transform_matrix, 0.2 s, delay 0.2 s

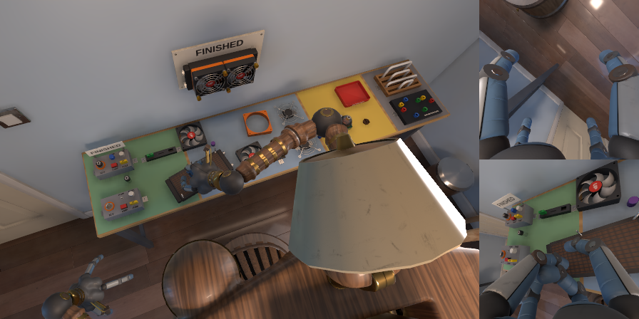R 495 251 967, 50 49 -71, -50 -52 -70, 0, tips 0 13 160, 27 0 179, 0 -24 113, -27 0 179. L 168 680 733, 18 -17 -97, -98 -6 -17, 195, tips 0 110 179, 110 0 179, 0 -110 179, -110 0 179. Base. Camera 75 211 2048, 37 -15 -92, -23 -97 7
right matrix: 0.710 -0.496 0.499 0.495 -0.704 -0.515 0.489 0.251 0.015 -0.699 -0.715 0.967; gripper: 0.000; thumb: 0.000 0.013 0.160; index: 0.027 0.000 0.179; middle: 0.000 -0.024 0.113; ring: -0.027 0.000 0.179
left matrix: 0.029 -0.984 0.178 0.168 -0.984 -0.059 -0.170 0.680 0.178 -0.170 -0.969 0.733; gripper: 0.195; thumb: 0.000 0.110 0.179; index: 0.110 0.000 0.179; middle: 0.000 -0.110 0.179; ring: -0.110 0.000 0.179
base: 0.000 0.000 0.000

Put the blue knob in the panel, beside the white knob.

right matrix: 0.714 -0.499 0.492 0.506 -0.700 -0.520 0.489 0.150 0.012 -0.693 -0.721 0.964; thumb: 0.000 0.016 0.157; middle: 0.000 -0.026 0.113
left matrix: 0.029 -0.984 0.178 0.168 -0.984 -0.059 -0.169 0.680 0.177 -0.170 -0.969 0.733
